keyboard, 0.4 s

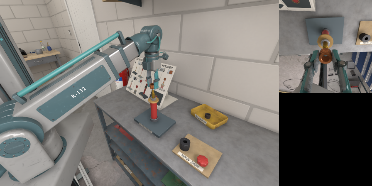R 42 285 568, 0 100 0, 67 0 -74, 29. Base. Camera 1336, -4 50 87, 100 9 0

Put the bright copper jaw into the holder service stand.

> f11 x28
